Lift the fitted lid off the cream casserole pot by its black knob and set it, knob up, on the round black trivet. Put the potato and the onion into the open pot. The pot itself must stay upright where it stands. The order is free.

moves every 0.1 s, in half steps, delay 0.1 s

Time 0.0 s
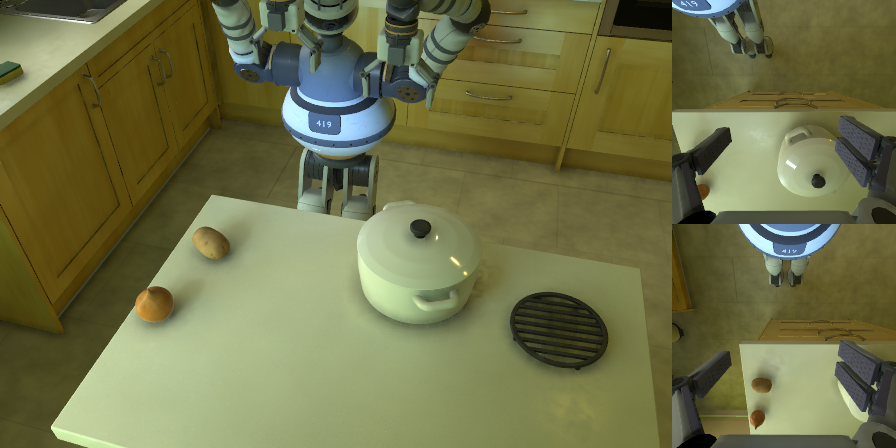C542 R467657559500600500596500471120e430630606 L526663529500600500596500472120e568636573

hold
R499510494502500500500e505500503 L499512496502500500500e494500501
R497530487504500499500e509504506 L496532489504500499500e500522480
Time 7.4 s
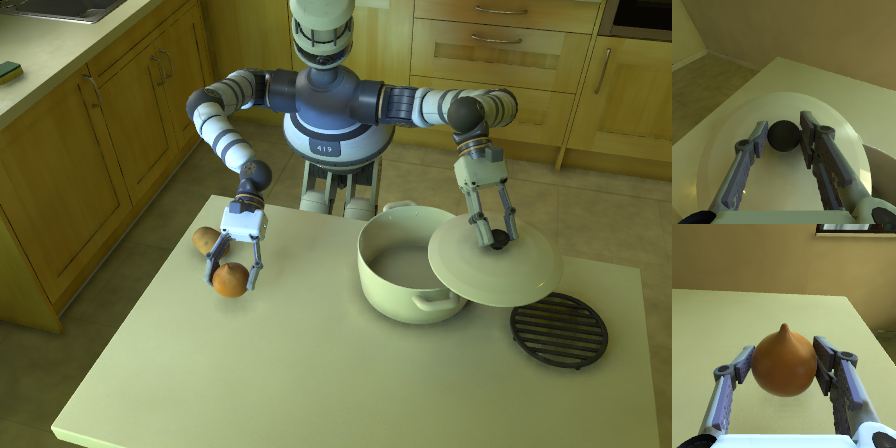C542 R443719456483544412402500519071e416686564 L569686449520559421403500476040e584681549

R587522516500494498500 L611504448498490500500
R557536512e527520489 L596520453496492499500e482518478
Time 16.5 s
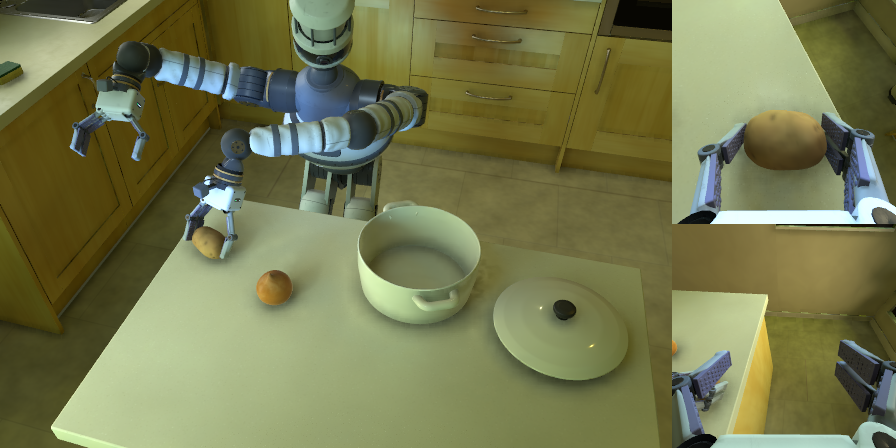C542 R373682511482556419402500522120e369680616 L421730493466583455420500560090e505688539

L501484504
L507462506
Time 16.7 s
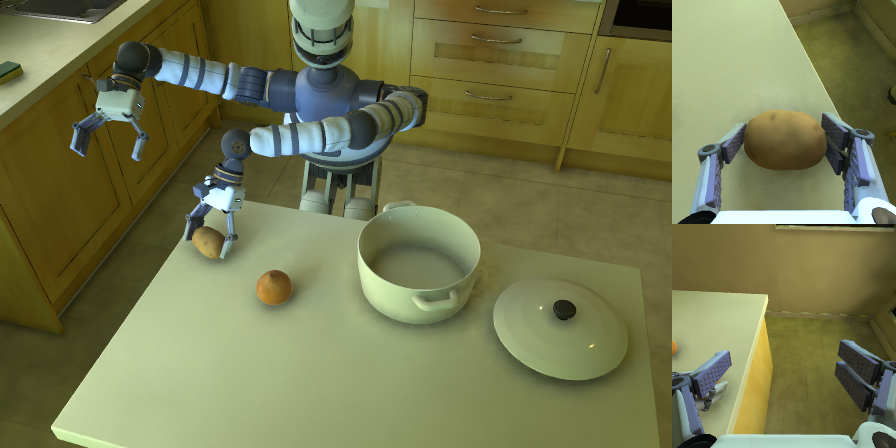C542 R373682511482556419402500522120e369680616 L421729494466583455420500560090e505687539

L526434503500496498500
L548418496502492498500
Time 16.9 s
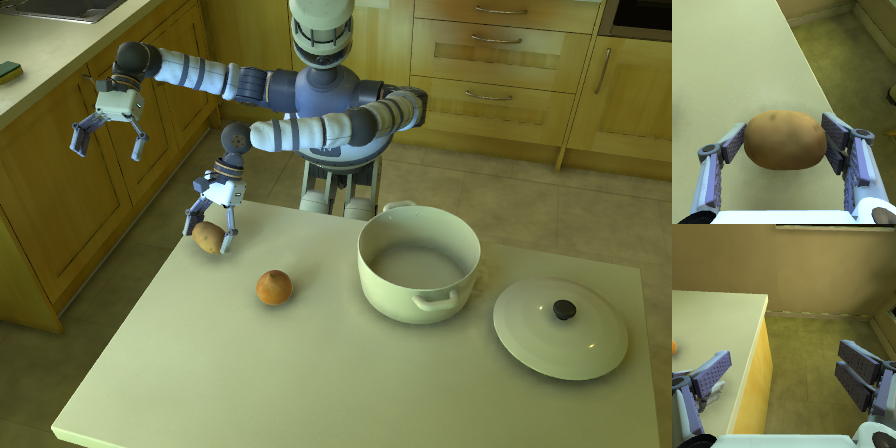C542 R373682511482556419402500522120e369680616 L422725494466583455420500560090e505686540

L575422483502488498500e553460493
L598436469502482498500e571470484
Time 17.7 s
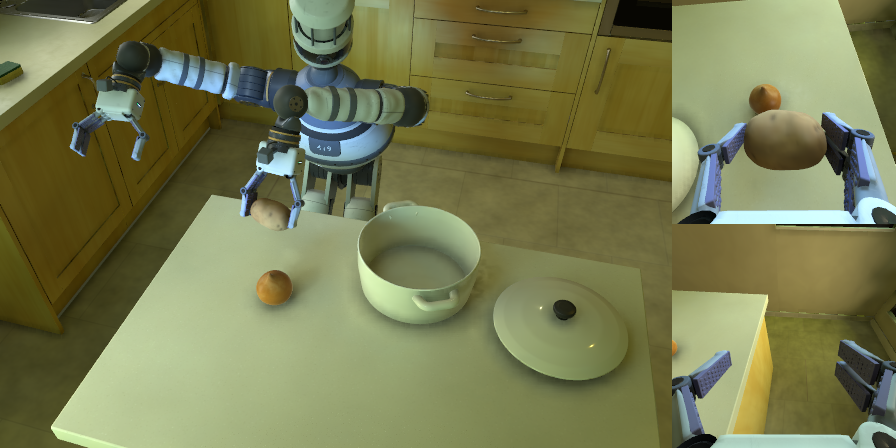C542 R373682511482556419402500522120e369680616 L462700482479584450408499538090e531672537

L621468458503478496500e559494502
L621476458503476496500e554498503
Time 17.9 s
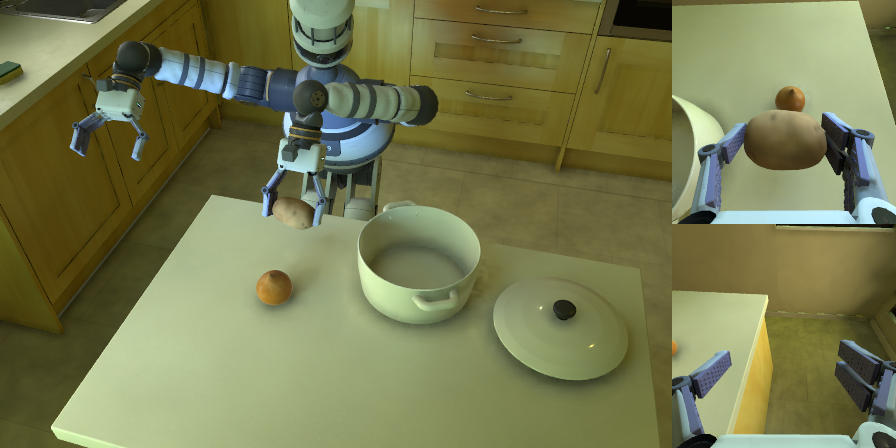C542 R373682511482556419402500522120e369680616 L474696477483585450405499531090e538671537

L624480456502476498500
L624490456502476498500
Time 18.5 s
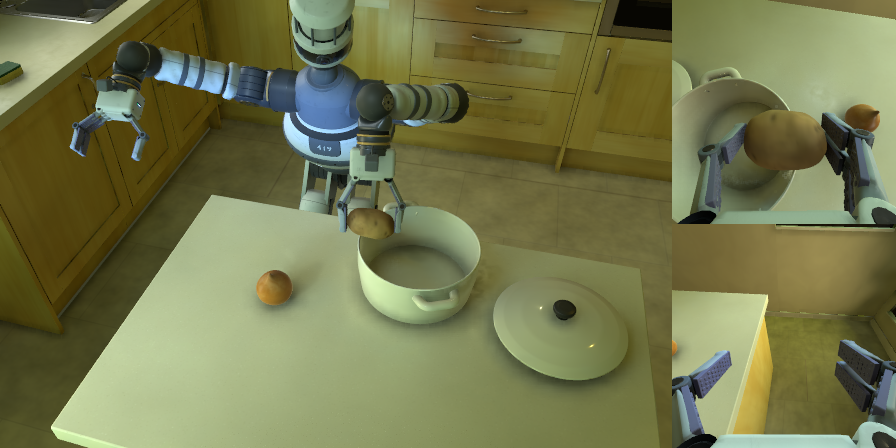C542 R373682511482556419402500522120e369680616 L512693464496586449400500507090e554672539

L602534460502480498500e535528497
L583550464500484500500
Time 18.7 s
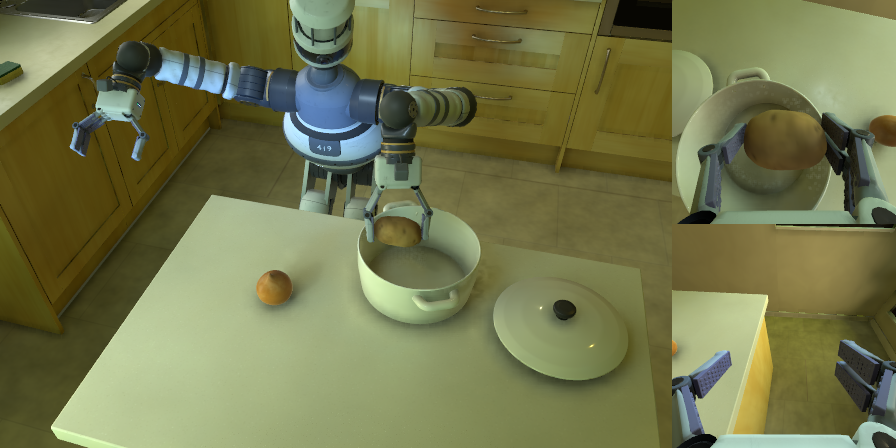C542 R373682511482556419402500522120e369680616 L527697459501587450400500498090e560675538

L559564470500488500500
L539572478
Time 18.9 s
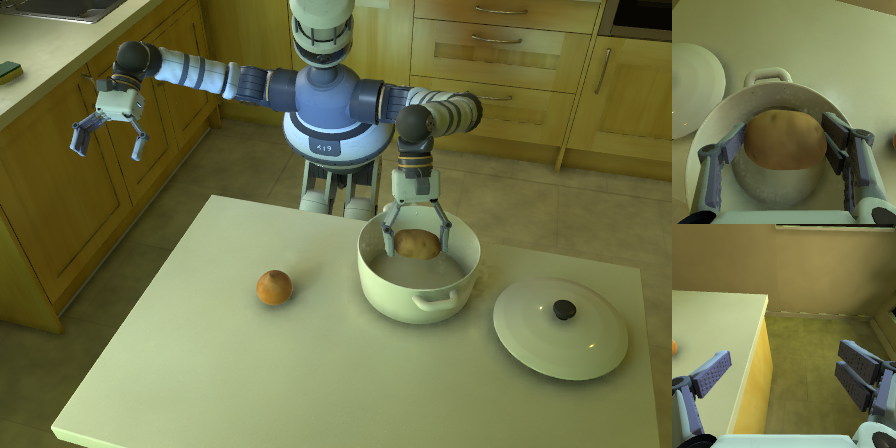C542 R373682511482556419402500522120e369680616 L533703455503587450400499494090e564679538

L522580484500496498500
L509580488
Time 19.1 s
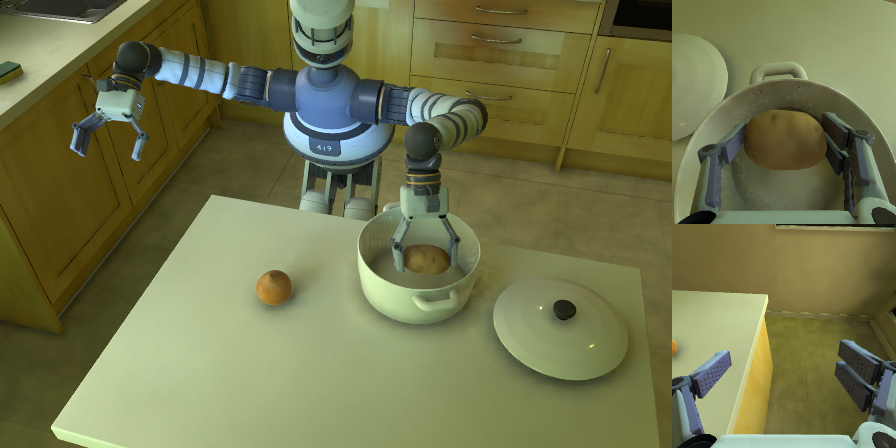C542 R373682511482556419402500522120e369680616 L536712453504587450400500492090e567682537

L502578488
L502570490500500502517e514536491
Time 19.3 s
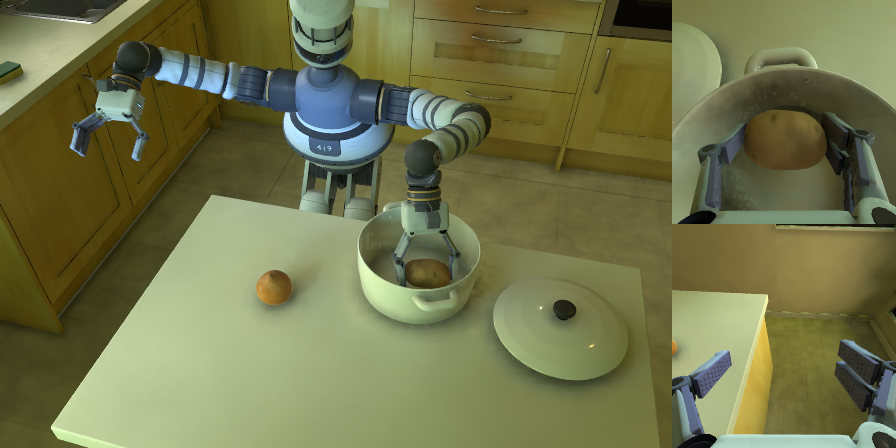C542 R373682511482556419402500522120e369680616 L536720452505587451400500492090e568685537

L499552494
L500536498500500500500
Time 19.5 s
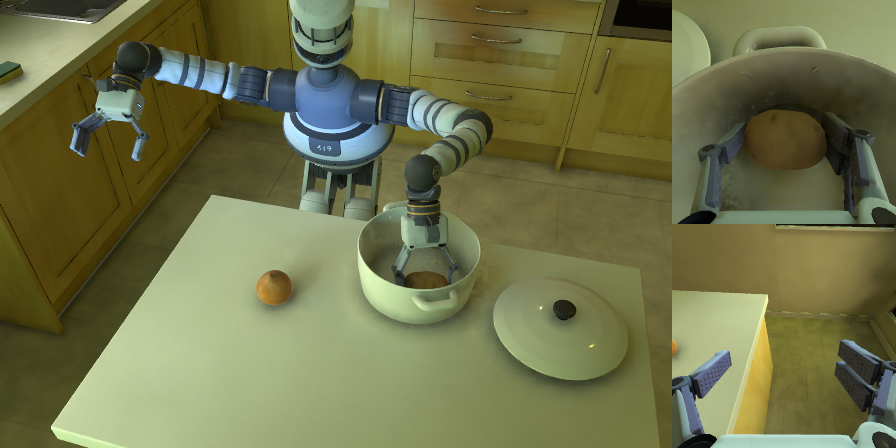C542 R373682511482556419402500522120e369680616 L536727451504587451400500491090e570689536

L498514500
L500506500
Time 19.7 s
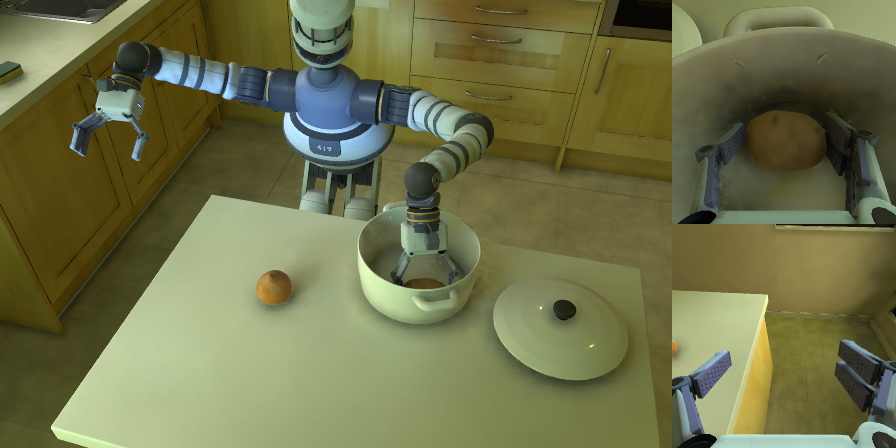C542 R373682511482556419402500522120e369680616 L536728451504587450400500492100e570689536

hold
hold
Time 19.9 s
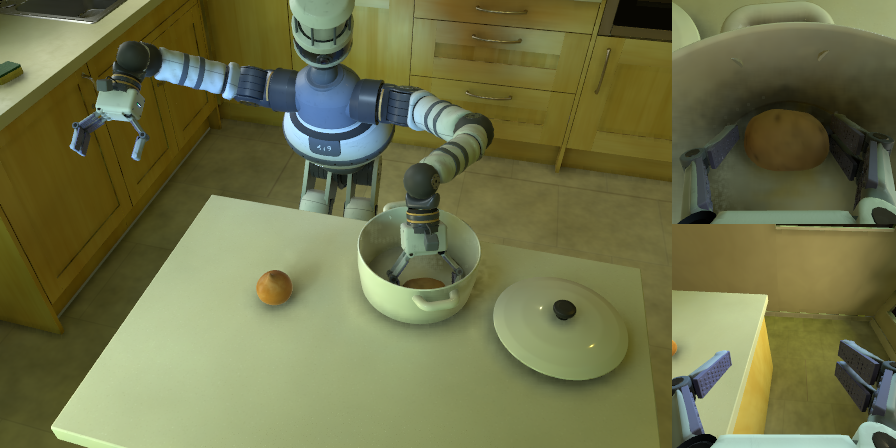C542 R373682511482556419402500522120e369680616 L536729451504587450400500492107e570689536

hold
hold
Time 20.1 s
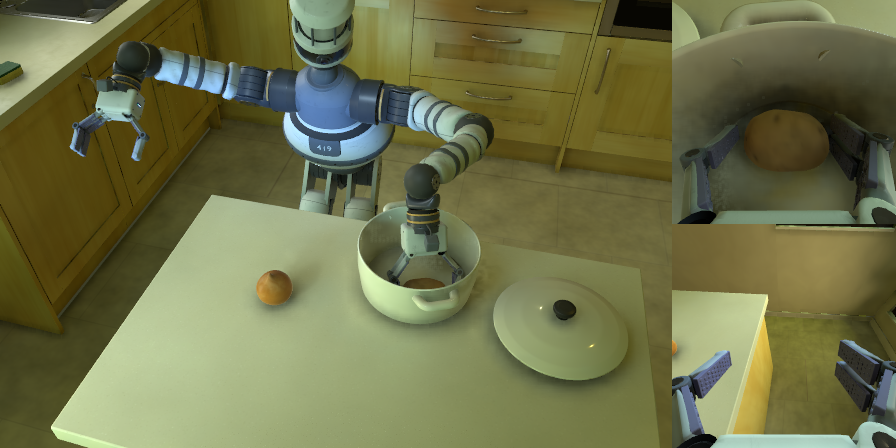C542 R373682511482556419402500522120e369680616 L536729451504587450400500492107e570689536

hold
hold
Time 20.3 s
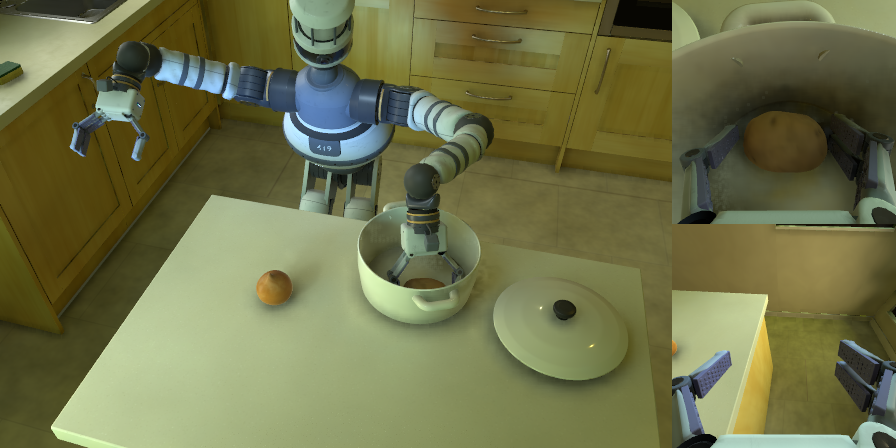C542 R373682511482556419402500522120e369680616 L536728451504587450400500492107e570689536

hold
L500482502
L499460506
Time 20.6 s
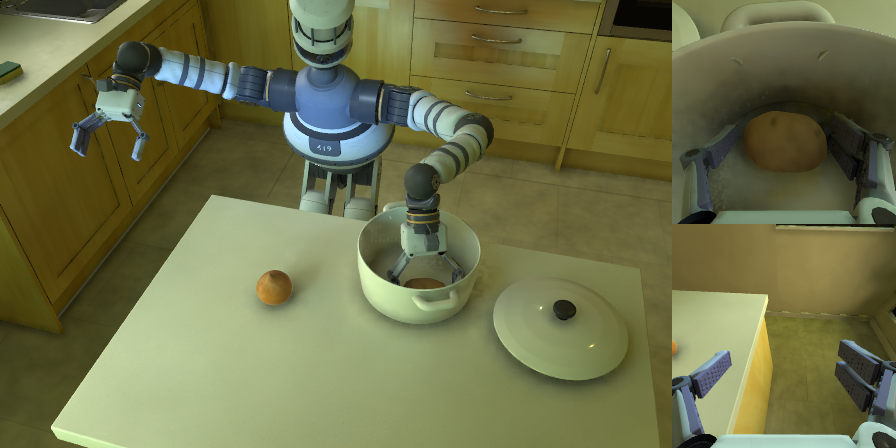C542 R373682511482556419402500522120e369680616 L536728451504587451400500492107e570689536

L498432510
L493412513500502500500
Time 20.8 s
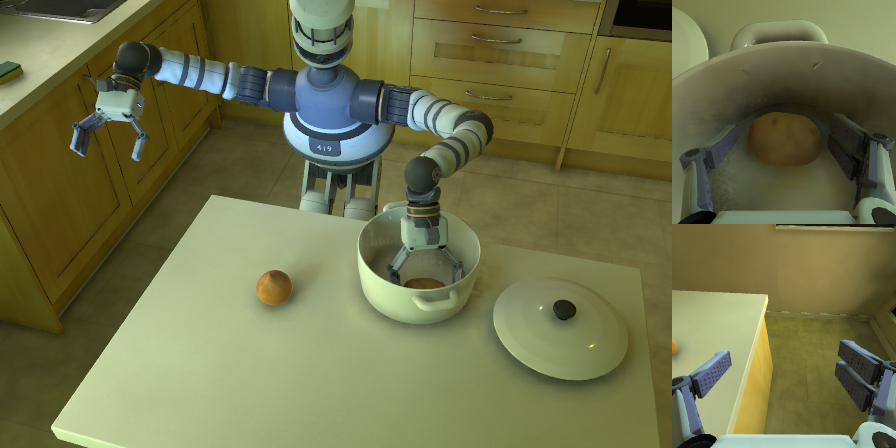C542 R373682511482556419402500522120e369680616 L536721452504587450400500492107e569686536

L476398515500504500500
L455396519500508500500e454456503
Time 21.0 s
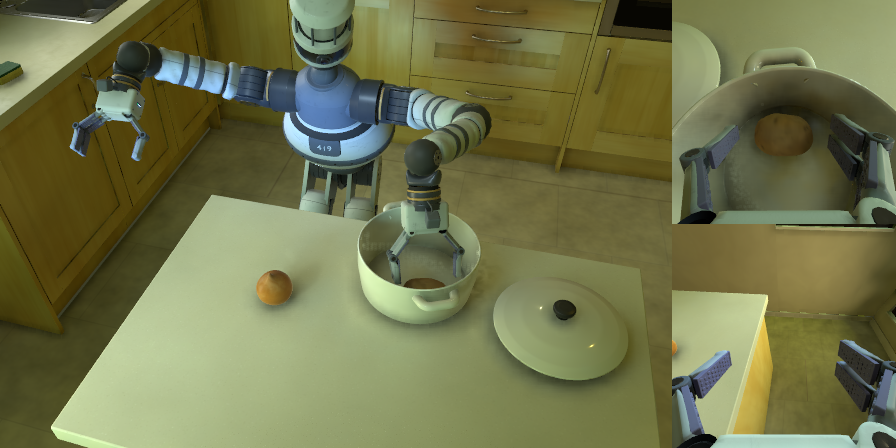C542 R373682511482556419402500522120e369680616 L534710454503587450400500493107e566681537

L430414522498514500500e449464498
L408434522498518500500e445470501
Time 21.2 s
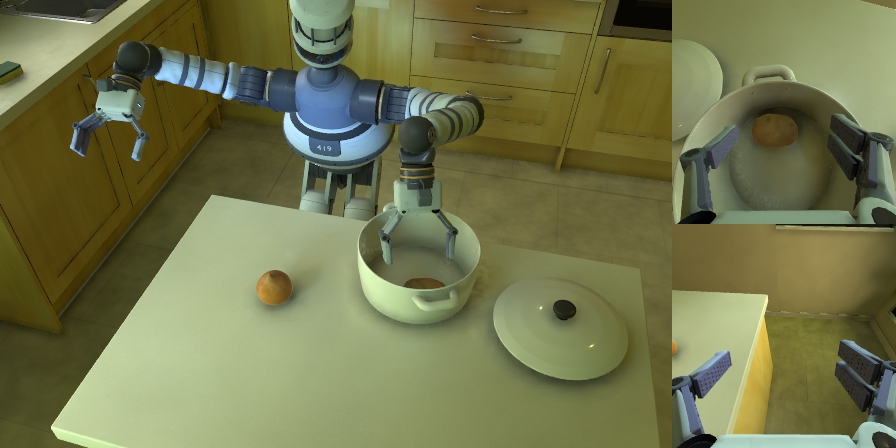C542 R373682511482556419402500522120e369680616 L528701456501587450400500498107e561677537

L391454522496520499500e441474498
L385472521496522499504e442484496
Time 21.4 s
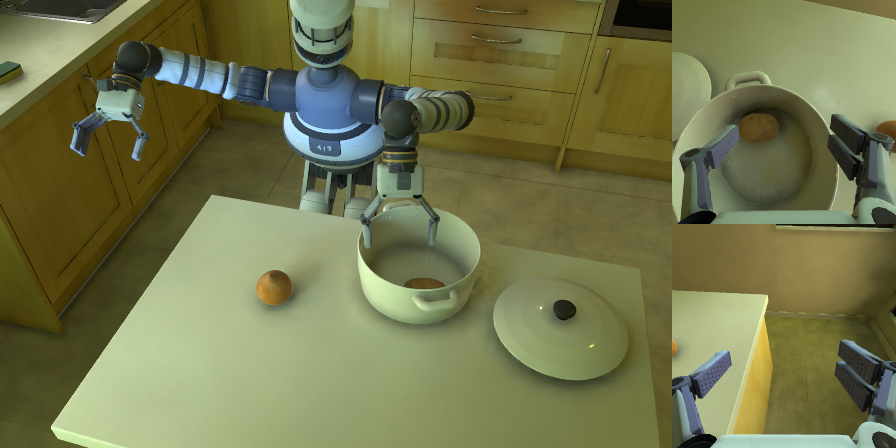C542 R373682511482556419402500522120e369680616 L516695458498586449400500505107e554674537

L383492521496524501500
L379506522496524501500
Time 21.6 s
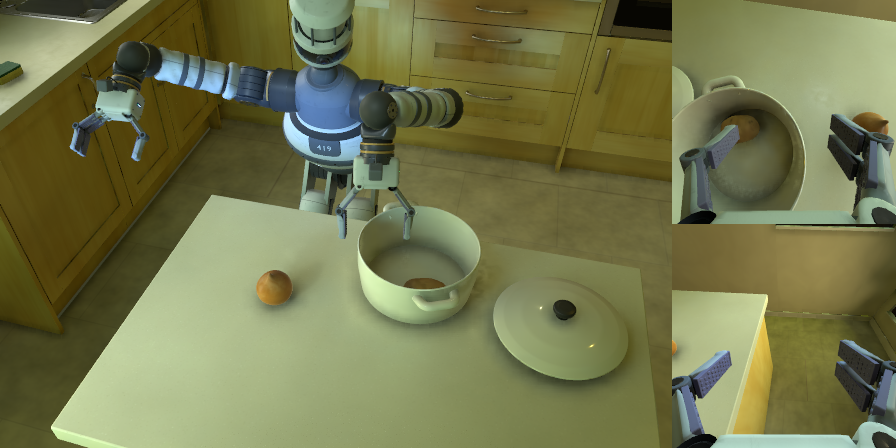C542 R373682511482556419402500522120e369680616 L507694460495585448401500511107e551673537

L381522522498524502500
L383530523498524502500
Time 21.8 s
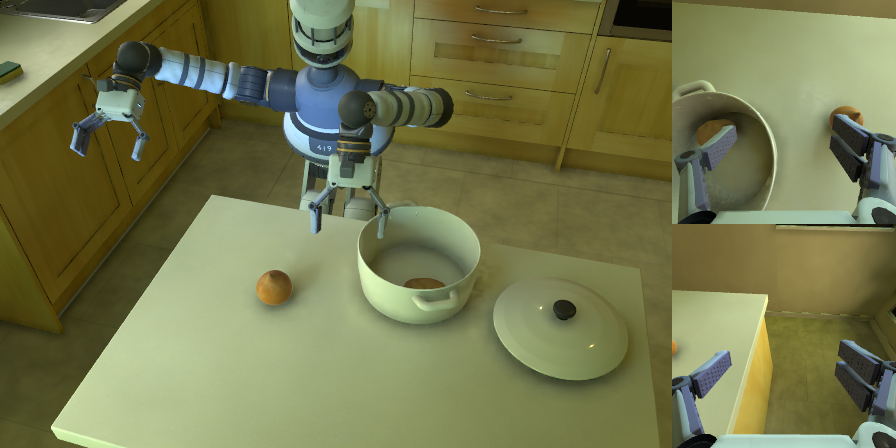C542 R373682511482556419402500522120e369680616 L495695462490585448402501520111e546673536

L394538521498522502500e457518491
L400540518497520504500e459524489
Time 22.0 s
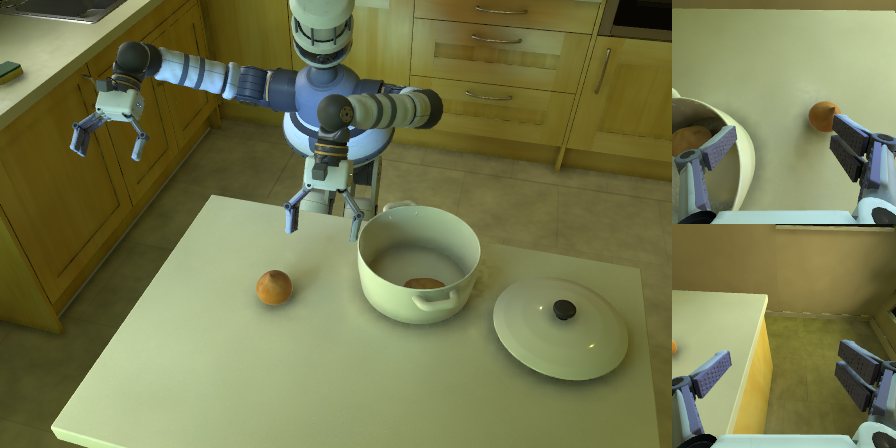C542 R373682511482556419402500522120e369680616 L483698465486584448404501528111e540673536

L415538515497518504500
L434530513498514502500
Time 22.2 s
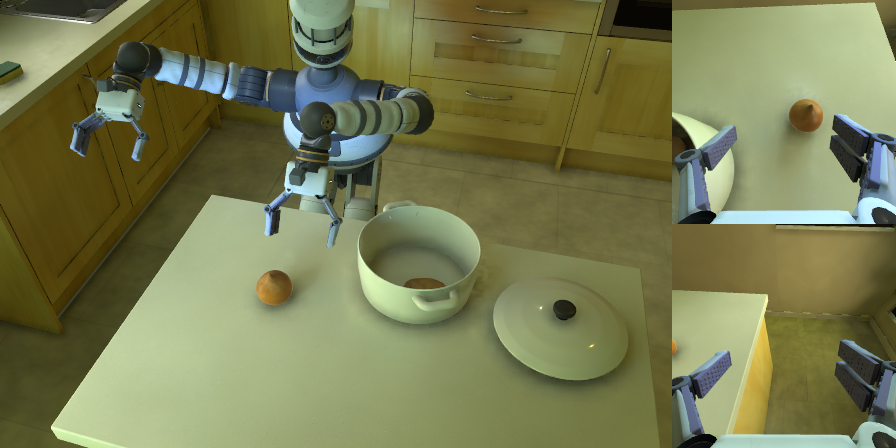C542 R373682511482556419402500522120e369680616 L473703467481584449406500534111e535676535

L455524509498510502500
L470514506498506502500
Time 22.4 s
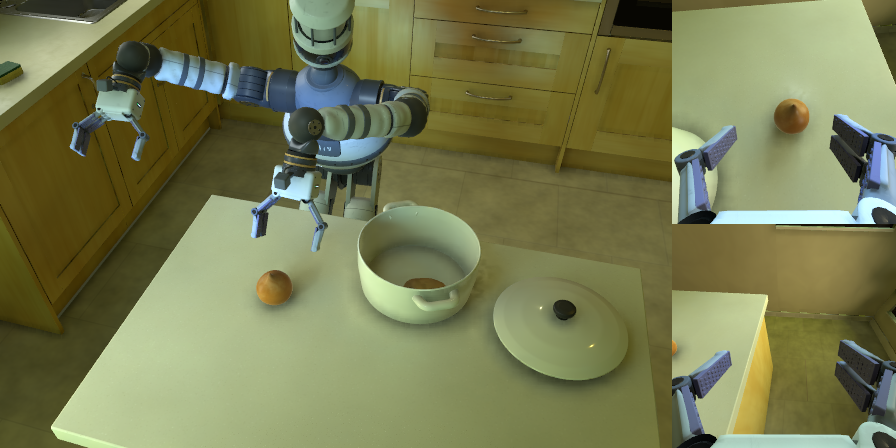C542 R373682511482556419402500522120e369680616 L466706468479584449408500538111e532677534

L485508503500504502500
hold
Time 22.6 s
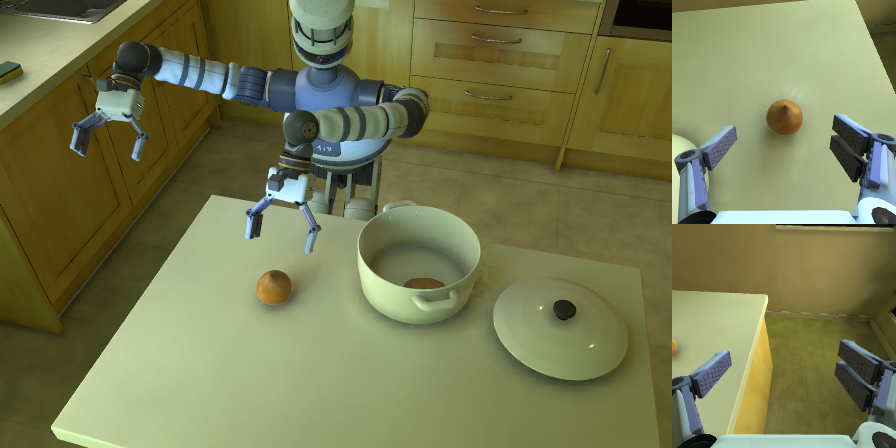C542 R373682511482556419402500522120e369680616 L464707469478583449408500540111e530678534

hold
hold
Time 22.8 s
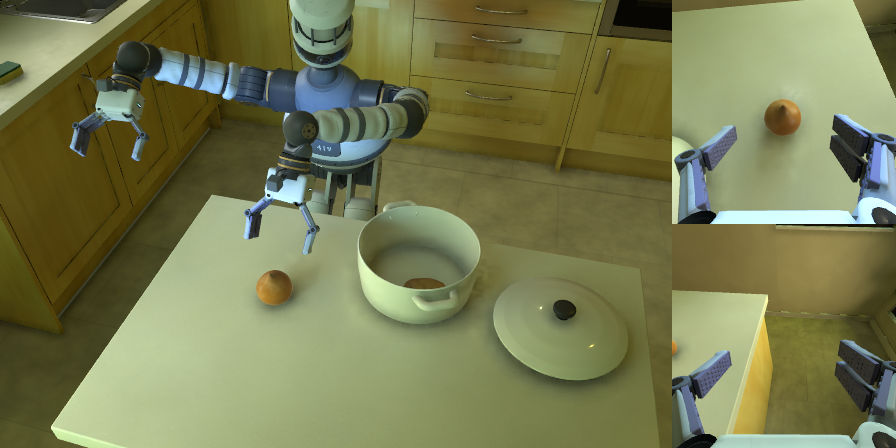C542 R373682511482556419402500522120e369680616 L464707468477583449409500540111e530678534

hold
L498516491
L493536482
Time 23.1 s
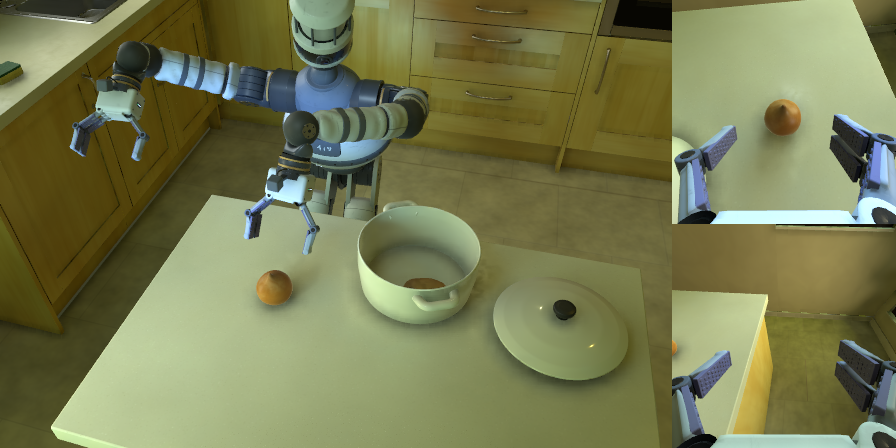C542 R373682511482556419402500522120e369680616 L464707468477583449409500541111e530678534

L487556473
L484564468
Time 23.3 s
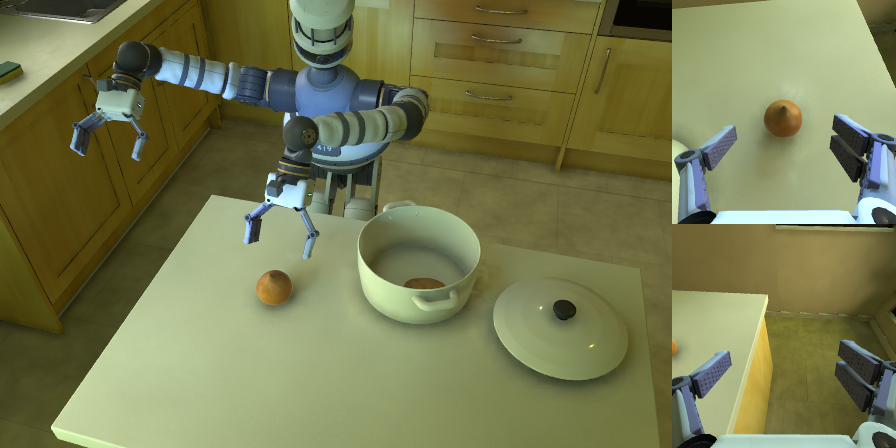C542 R373682511482556419402500522120e369680616 L463711467477583449409500540111e530680534

L484568468e476542489
L486564470498500500460e478544489
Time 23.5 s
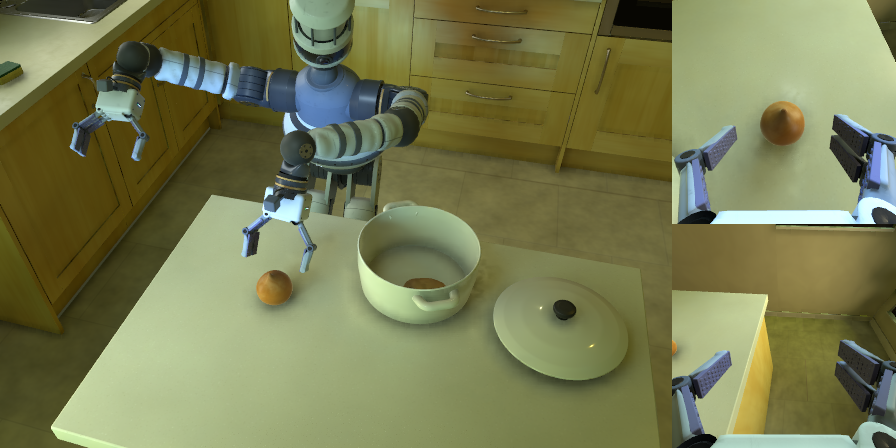C542 R373682511482556419402500522120e369680616 L461717464477583450409500540111e527683533

L490550478498500500460
L493532484500500500460
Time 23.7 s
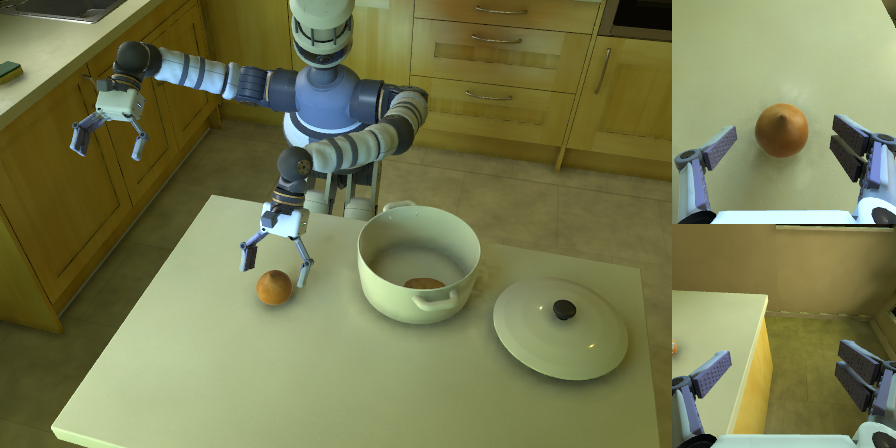C542 R373682511482556419402500522120e369680616 L460726460478583449408500540111e524689531

L498516491500500500460
L498504498498500502460
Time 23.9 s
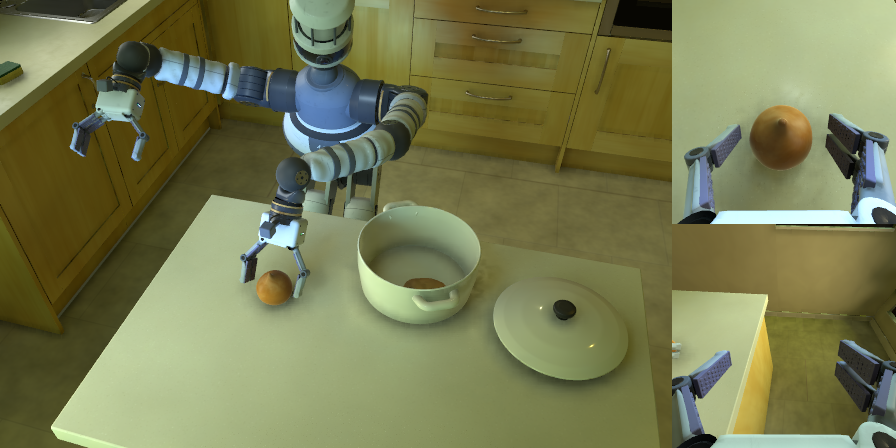C542 R373682511482556419402500522120e369680616 L459728459478583450409500540093e523690531

L500500500498500502460
L500500500500500500490
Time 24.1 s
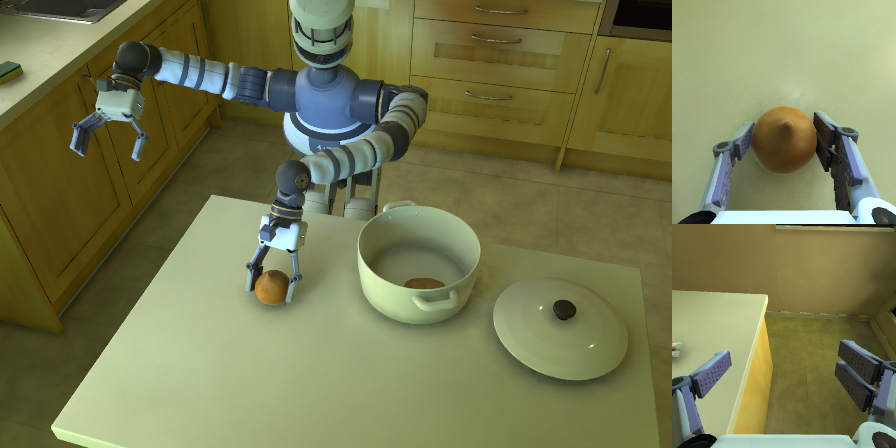C542 R373682511482556419402500522120e369680616 L459728458477583449409500540071e523690531

L500500500500500500490
L500500500500500500490
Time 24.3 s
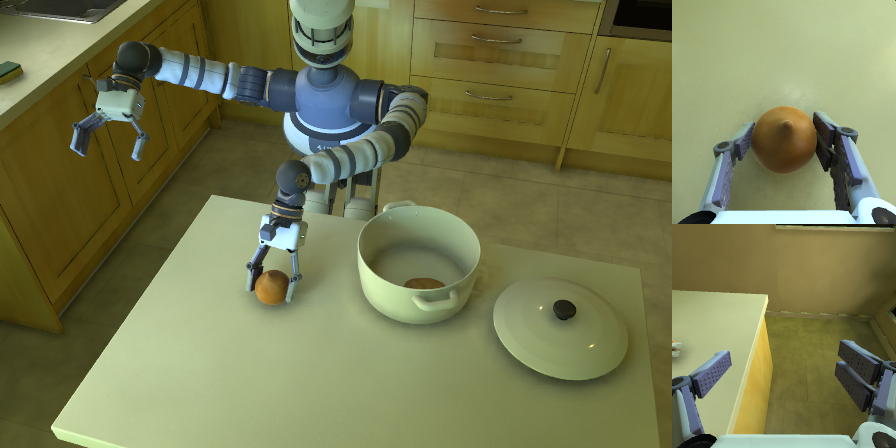C542 R373682511482556419402500522120e369680616 L459728458477583449409500540071e523690531

hold
hold
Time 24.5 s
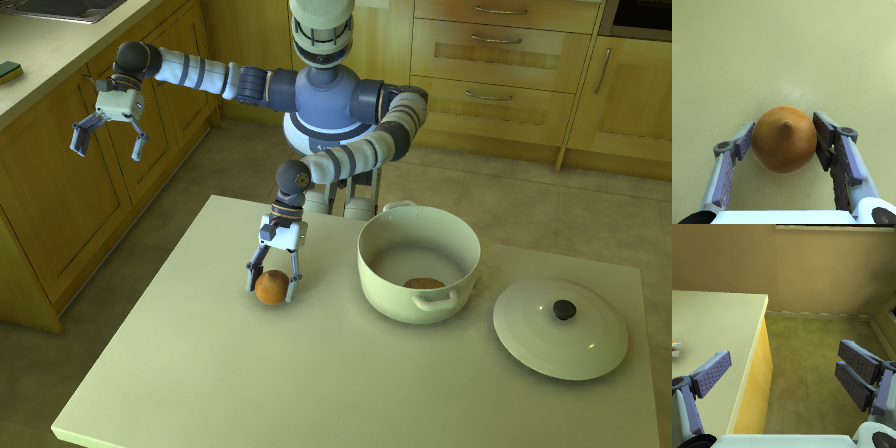C542 R373682511482556419402500522120e369680616 L459728458477583449409500540071e523690531

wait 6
L502480502
L505458507
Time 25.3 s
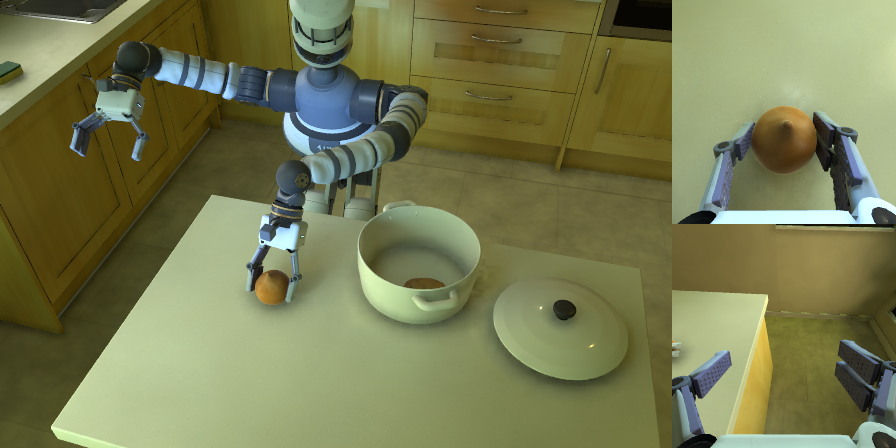C542 R373682511482556419402500522120e369680616 L459728458477583449409500540071e523690531

L519428514500498500500
L539410518502494498500
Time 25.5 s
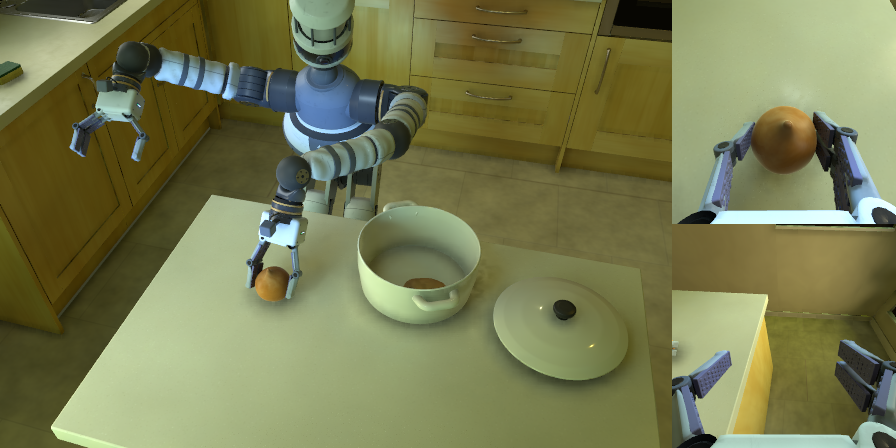C542 R373682511482556419402500522120e369680616 L459724459477583449409500541071e523688532

L566404518504488499500
L587410516504482499500e549456510
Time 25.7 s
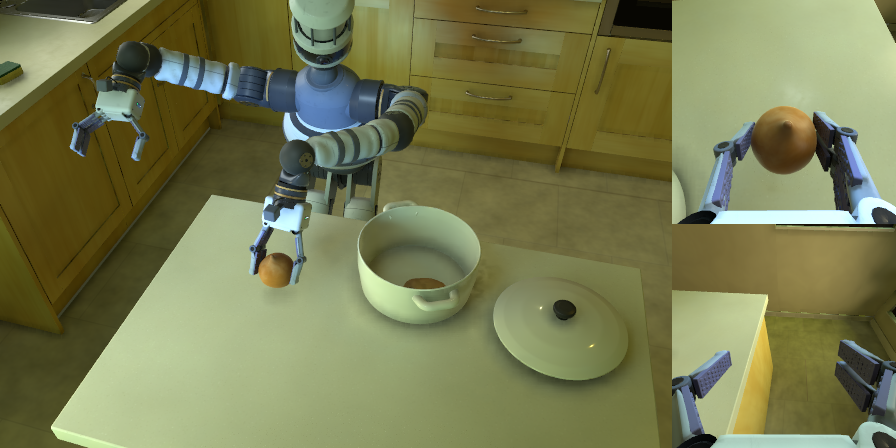C542 R373682511482556419402500522120e369680616 L465713461479583449408500538071e528680534

L601414515504480499500
L605420518507480497500
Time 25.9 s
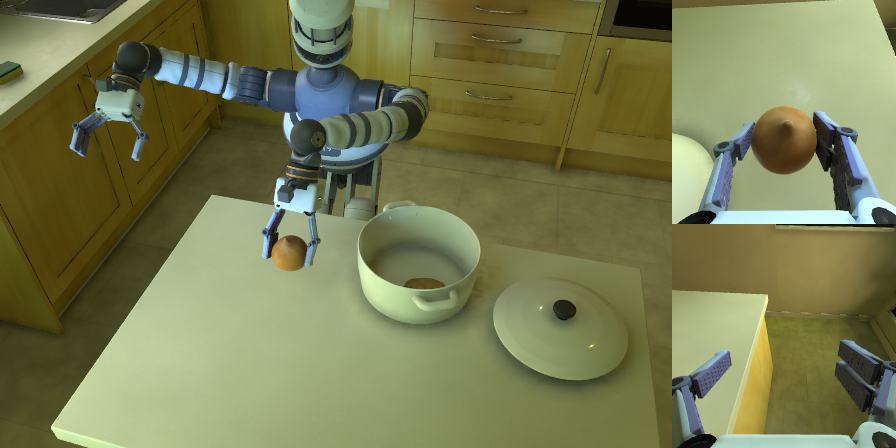C542 R373682511482556419402500522120e369680616 L474704463483584448405500532071e534676535

L610432519507478497500
L618450521507474497500
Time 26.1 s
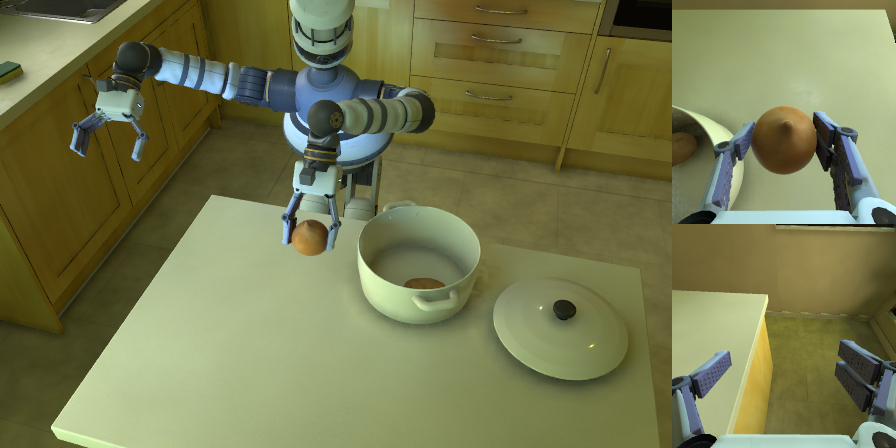C542 R373682511482556419402500522120e369680616 L485696465486585449403500525071e540672537

L627478520509474498500e583494513
L628504521509474498500
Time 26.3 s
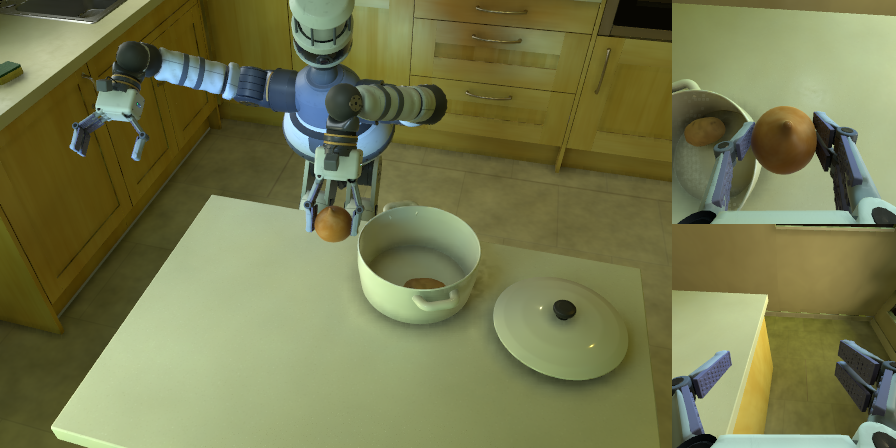C542 R373682511482556419402500522120e369680616 L498691467492586450401500516071e549671538

L627532518509474498500
L619552519506476499500
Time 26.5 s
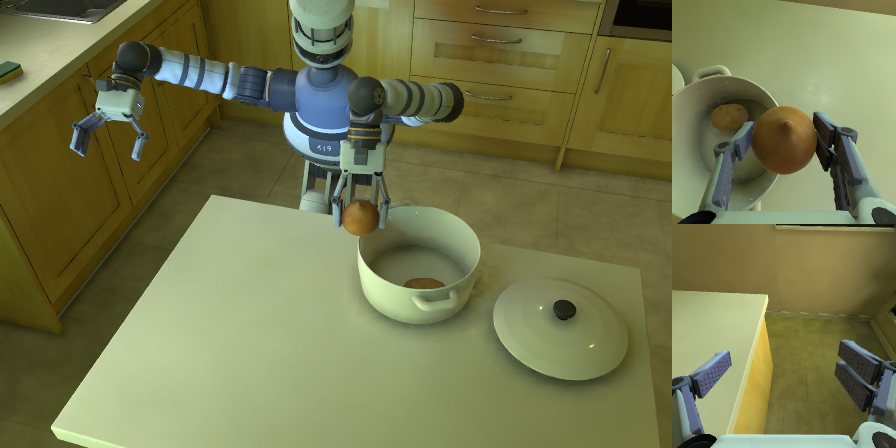C542 R373682511482556419402500522120e369680616 L508692468495587451400500509071e554671539

L603568515506480499500
L580576511506484499500e569544510
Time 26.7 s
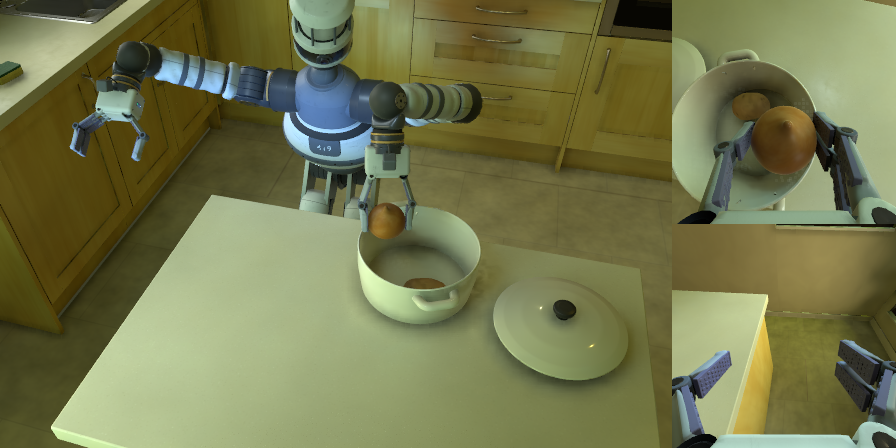C542 R373682511482556419402500522120e369680616 L523699471500588452400499499071e569675542

L552584505506488499500e550546504
L531582500e535538501
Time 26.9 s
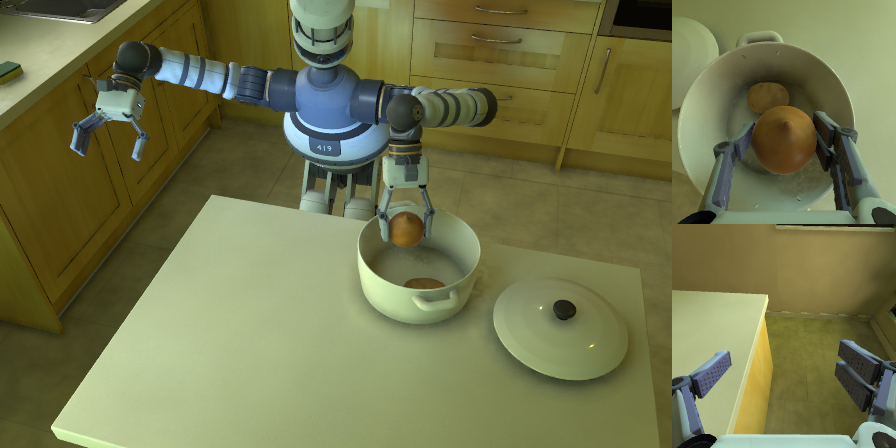C542 R373682511482556419402500522120e369680616 L529705471502589454400500495071e573678542

L515582497e525534499
L505574495500498500517e517530497
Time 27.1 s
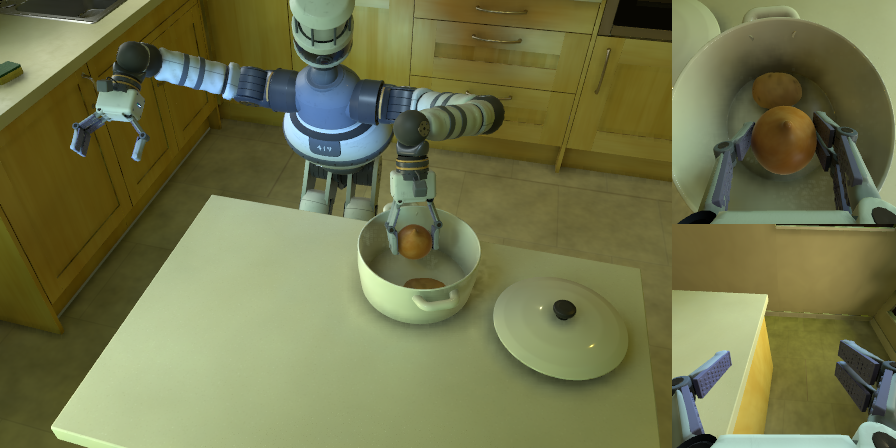C542 R373682511482556419402500522120e369680616 L533716471503589455400500492071e578684542

L501558496
L500536498
